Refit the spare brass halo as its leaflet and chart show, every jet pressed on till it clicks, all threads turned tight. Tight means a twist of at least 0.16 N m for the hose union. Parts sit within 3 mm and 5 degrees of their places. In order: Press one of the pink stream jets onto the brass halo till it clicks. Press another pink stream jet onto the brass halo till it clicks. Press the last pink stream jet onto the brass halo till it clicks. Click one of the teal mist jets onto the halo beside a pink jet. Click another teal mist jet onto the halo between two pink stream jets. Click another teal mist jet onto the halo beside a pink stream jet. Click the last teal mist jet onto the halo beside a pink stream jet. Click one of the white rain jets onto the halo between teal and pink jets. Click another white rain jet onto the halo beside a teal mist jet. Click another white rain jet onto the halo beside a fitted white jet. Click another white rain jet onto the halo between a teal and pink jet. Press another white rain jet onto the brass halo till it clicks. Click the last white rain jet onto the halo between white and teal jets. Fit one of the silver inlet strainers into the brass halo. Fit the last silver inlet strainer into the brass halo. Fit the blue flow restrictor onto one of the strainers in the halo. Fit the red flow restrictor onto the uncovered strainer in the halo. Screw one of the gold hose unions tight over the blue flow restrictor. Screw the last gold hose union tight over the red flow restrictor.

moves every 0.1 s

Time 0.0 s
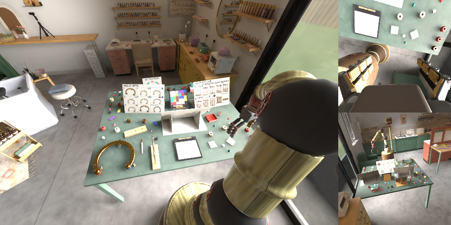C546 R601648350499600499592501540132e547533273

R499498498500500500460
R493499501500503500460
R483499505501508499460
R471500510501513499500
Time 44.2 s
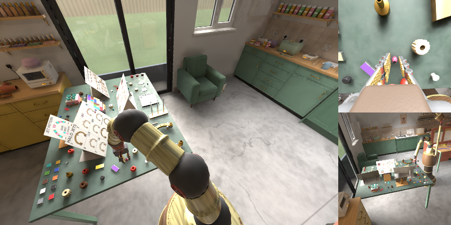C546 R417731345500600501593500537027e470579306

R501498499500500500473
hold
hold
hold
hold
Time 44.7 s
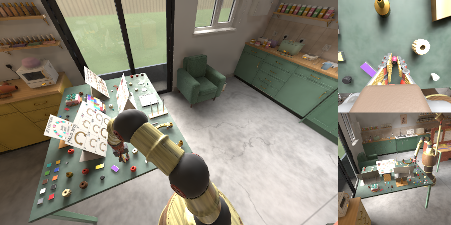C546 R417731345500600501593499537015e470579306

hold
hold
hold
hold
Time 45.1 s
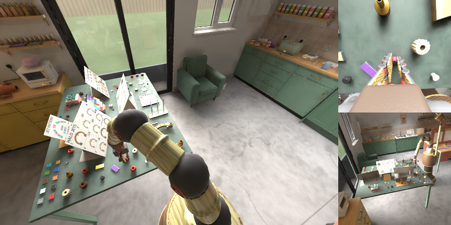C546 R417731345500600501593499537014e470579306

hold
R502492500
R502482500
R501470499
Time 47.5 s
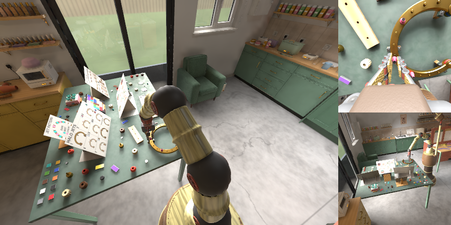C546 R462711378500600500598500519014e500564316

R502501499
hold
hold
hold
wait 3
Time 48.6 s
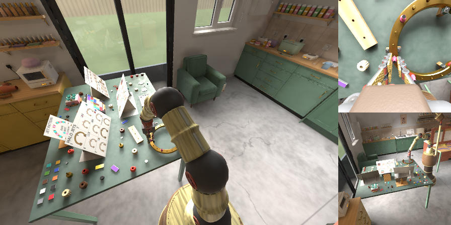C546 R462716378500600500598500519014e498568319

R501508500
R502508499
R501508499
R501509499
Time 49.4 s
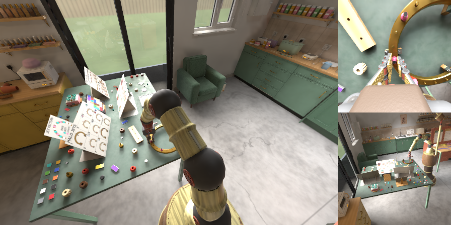C546 R461722380500600501598500519014e495571323

R501506499
R501502499
R501498499
R501495499
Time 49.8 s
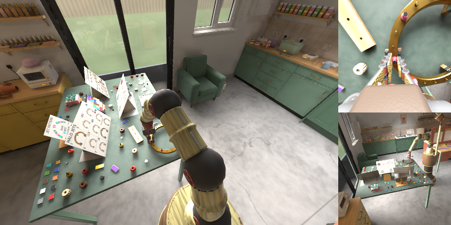C546 R462722379500600500598499519014e496571321

R501494499
hold
hold
R501494499500500501513
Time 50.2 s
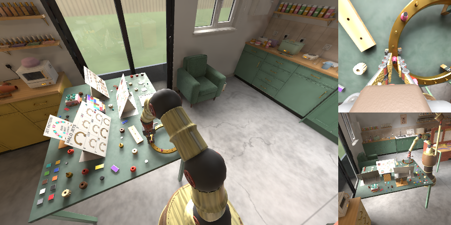C546 R462722378500600500598500519014e497570320

hold
hold
hold
hold
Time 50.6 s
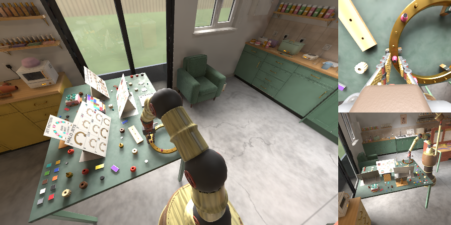C546 R462720378500600501598500519023e497569320

hold
R502493500
R502480500
R501465498
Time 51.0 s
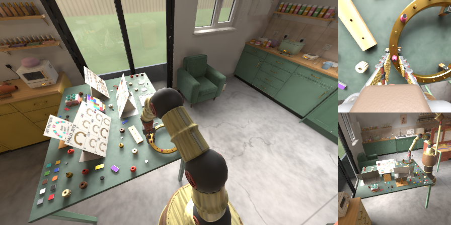C546 R462717378500600500598500519027e498568318

R499453496
R492456486
R481470470
R472486457499499499500
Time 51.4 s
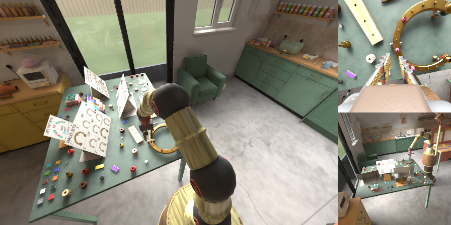C546 R458701372499600501598500519027e500558309

R468493453
R469496452500498500500
R470496452
R470495451499499501500
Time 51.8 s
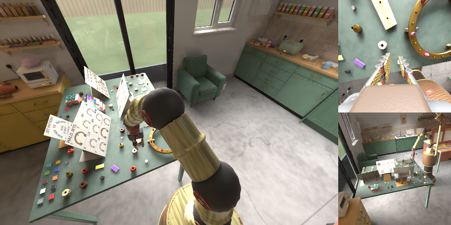C546 R445699353500600502598499522027e495554298

R469495452499499501500
R469496452
R469497452499498500500
R471497455
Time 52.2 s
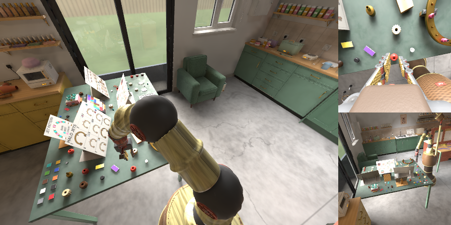C546 R433698336500600502597499523027e490553289

R475496462499499501500
R483496472
R490497483
R496498492
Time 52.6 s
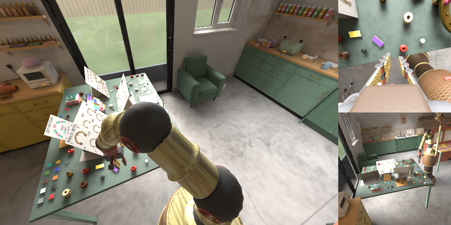C546 R423697322500600501597499524027e487552284

R499499497
R501499499
hold
hold
B500501500
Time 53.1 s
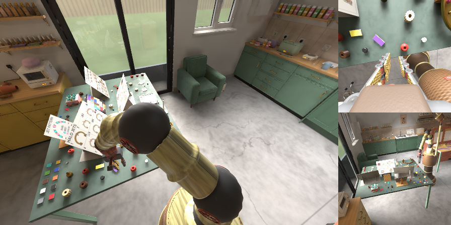C546 R422697320500600501597500524027e487553284

B500503500
B499507500
B498511500
B498515500
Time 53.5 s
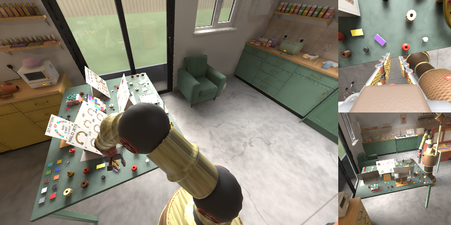C546 R422697320500600501597500524027e486553283

B498518500
B498522500
B497526500
B497529500
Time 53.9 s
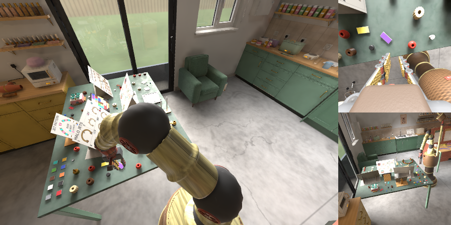C546 R422697320500600501597500524027e486553283

B496532501
B496536501
B495539500
B495541500
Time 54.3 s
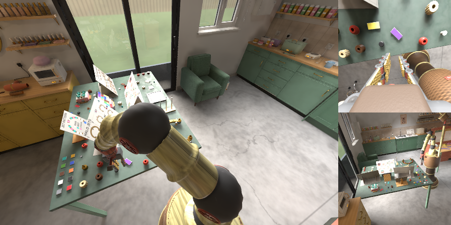C546 R422697320500600501597500524027e484553282

B495544500
B495547501
B494549501
B494551501
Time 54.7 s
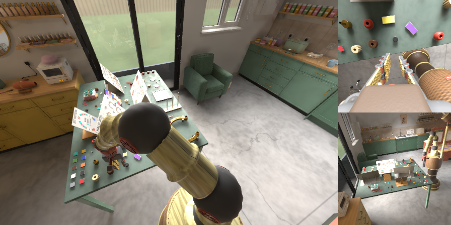C546 R422697320500600501597500524027e486553283

B494553500
B494555500
B494557500
B493558501
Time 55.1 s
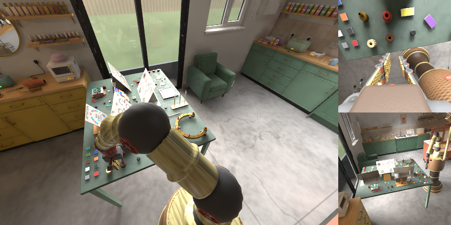C546 R422697320500600501597500524027e486553284

B493559501
B493560500
B493560500
B493560501
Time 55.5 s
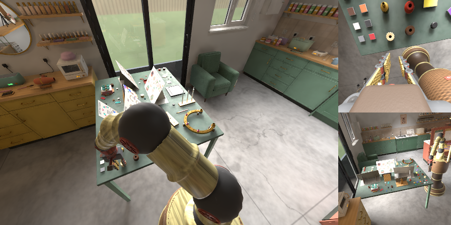C546 R422697320500600501597500524027e484553282

B493560501
B493560500
B493560500
B494559501
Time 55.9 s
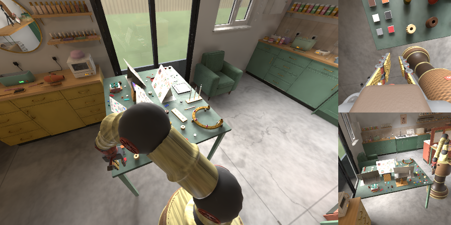C546 R422697320500600501597500524027e487553284

B494558501
B493557500
B493556500
B494554501
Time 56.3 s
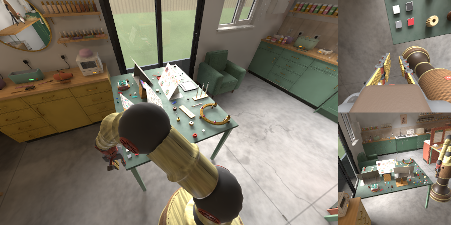C546 R423697321500600501597500524027e487553284

B494552501
B494551500
B495548500
B495546500
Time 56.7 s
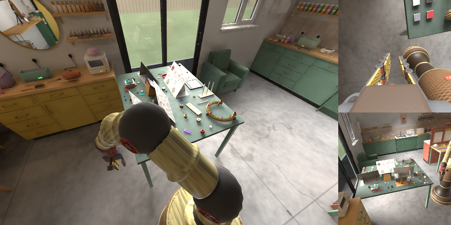C546 R423697321500600501597500524027e487553284

B495543501
B495540500
B496537500
B496534500
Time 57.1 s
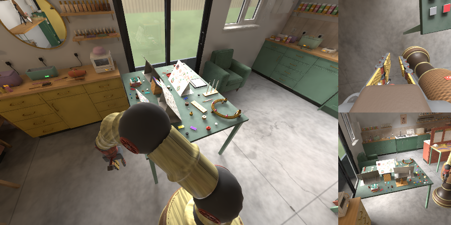C546 R423697321500600501597500524027e487552284

B496531501
B497527500
B498524500
B498520500
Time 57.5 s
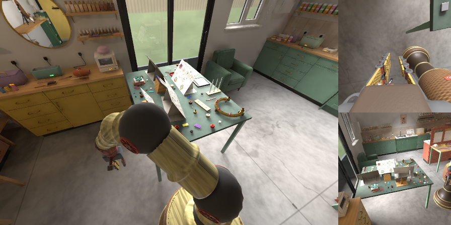C546 R423697321500600501597500524027e487552284

B498516500
B498513500
B499509500
B500505500
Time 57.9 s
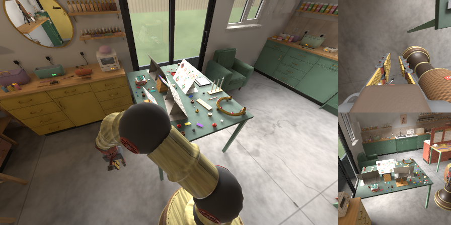C546 R423697321500600501597500524027e487552284

hold
hold
hold
hold
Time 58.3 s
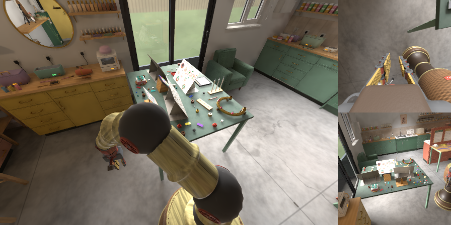C546 R422697321500600501597500524027e487553284

hold
hold
hold
hold
hold
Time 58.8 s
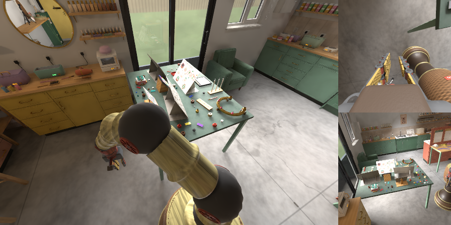C546 R422697320500600501597500524027e487553284

B500503498
B501506495
B502510491
B502514488
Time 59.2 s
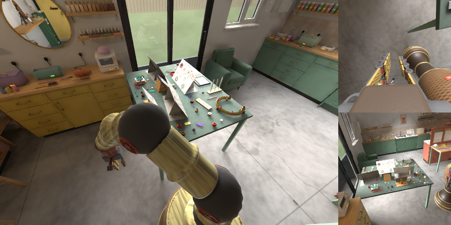C546 R422697320500600501597500524027e487553284

B503519484
B504522481
B504525478
B505529475
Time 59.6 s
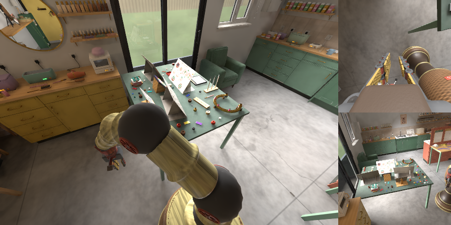C546 R422697320500600501597500524027e487553284

B505533472
B506536470
B507539467
B508542464
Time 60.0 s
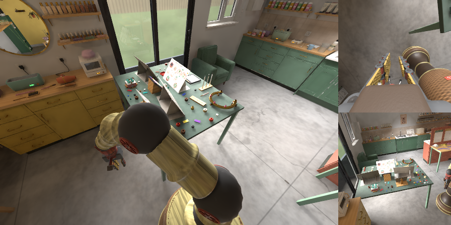C546 R422697321500600501597500524027e486553284

B508545461
B509548458
B510551456
B510554454
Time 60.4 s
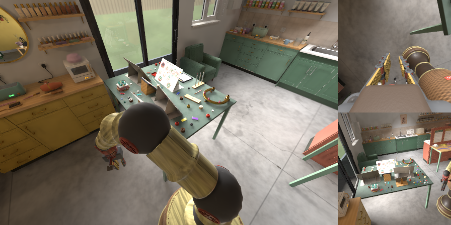C546 R422697321500600501597500524027e488553284

B510556452
B511558450
B512560448
B512562446
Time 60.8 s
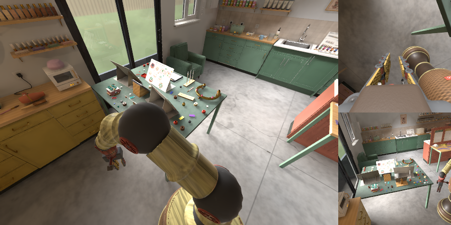C546 R422697321500600501597500524027e489553284

B512564445
B513566444
B513567443
B514568442
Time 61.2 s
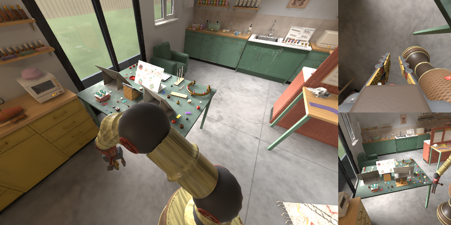C546 R422697321500600501597500524027e489553284

B514568441
B514569440
B514570439
B514570439
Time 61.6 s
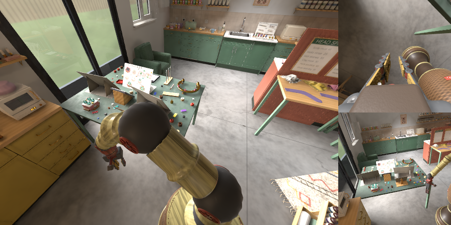C546 R422697321500600501597500524027e487553284

B514570440
B514570440
B514570440
B514569440
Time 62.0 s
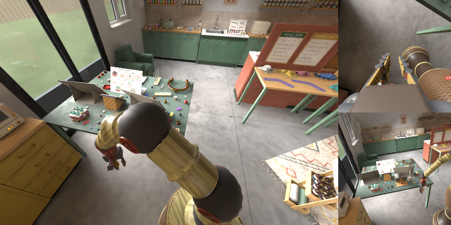C546 R422697321500600501597500524027e487553284

B514568441
B514567442
B513566443
B512565444
